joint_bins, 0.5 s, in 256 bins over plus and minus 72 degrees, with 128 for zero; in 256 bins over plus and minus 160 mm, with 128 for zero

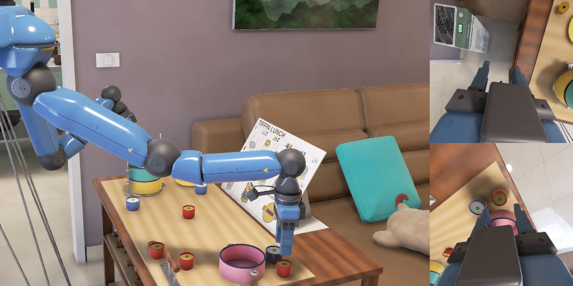R joints 29 56 42 0 -98 -8, 640 -526 903, 0 0 -100, -36 -93 0, 54. L joints 22 7 126 0 -107 -23, 485 382 926, 41 16 -90, 2 -99 -17, 51. Torso joints 630. Base. Camera 3 -1484 1539, 39 87 -31, 91 -40 3

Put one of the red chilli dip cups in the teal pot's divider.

128 128 127 128 129 128 146 128 128 127 128 129 128 138 125 128 128 128
